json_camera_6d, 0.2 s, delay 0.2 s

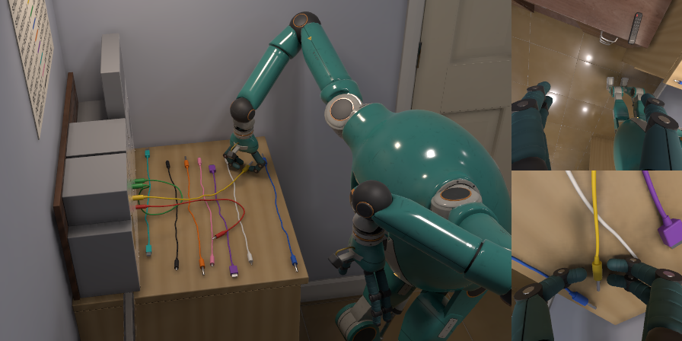R -32 -6 2234, 2 71 70, -88 -32 35, 25, tips 0 -22 129, 12 21 131, -12 21 130. L 213 244 1449, 1 81 58, -42 -53 74, 126, tips 0 75 145, 12 -74 147, -12 -74 147. Base. Camera 1305, -1 -81 -58
{"right": {"position": [-0.032, -0.006, 2.234], "rotation": [-0.471, 0.627, -0.620, -0.882, -0.315, 0.351], "gripper": 0.025, "thumb": [0.000, -0.022, 0.129], "index": [0.012, 0.021, 0.131], "middle": [-0.012, 0.021, 0.130]}, "left": {"position": [0.213, 0.244, 1.449], "rotation": [-0.909, 0.250, -0.335, -0.418, -0.526, 0.741], "gripper": 0.126, "thumb": [0.000, 0.075, 0.145], "index": [0.012, -0.074, 0.147], "middle": [-0.012, -0.074, 0.147]}, "base": [0.000, 0.000, 0.000]}

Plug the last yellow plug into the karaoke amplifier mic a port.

{"right": {"position": [-0.032, 0.007, 2.243], "rotation": [-0.480, 0.627, -0.614, -0.877, -0.321, 0.357], "gripper": 0.011, "thumb": [0.000, -0.015, 0.130], "index": [0.012, 0.014, 0.131], "middle": [-0.012, 0.012, 0.130]}, "left": {"position": [0.213, 0.244, 1.449], "rotation": [-0.908, 0.250, -0.335, -0.418, -0.526, 0.741], "gripper": 0.126, "thumb": [0.000, 0.075, 0.145], "index": [0.012, -0.074, 0.147], "middle": [-0.012, -0.074, 0.147]}, "base": [0.000, 0.000, 0.000]}
